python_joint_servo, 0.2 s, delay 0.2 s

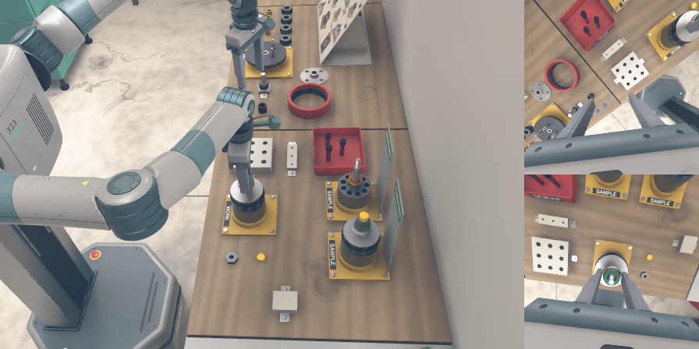R joints 100 15 -101 86 -80 82 -110, 638 -14 158, 0 0 -100, 0 -100 0, 45. L joints 113 45 -107 93 -74 89 15, 638 306 251, 0 0 -100, -51 -86 0, 80. Torso joints 727. Base. Camera 783 -798 1094, -8 65 -76, 100 5 -6
right.servo_j([1.740, 0.261, -1.758, 1.505, -1.398, 1.437, -1.919])
right.gripper.move(0.045)
left.servo_j([1.977, 0.787, -1.875, 1.623, -1.293, 1.545, 0.256])
left.gripper.move(0.080)
torso.move(0.727)
base.move(0.000, 0.000, 0.000)

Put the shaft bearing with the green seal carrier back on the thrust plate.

right.servo_j([1.716, 0.258, -1.768, 1.499, -1.418, 1.421, -1.922])
right.gripper.move(0.035)
left.servo_j([1.974, 0.783, -1.876, 1.613, -1.292, 1.545, 0.250])
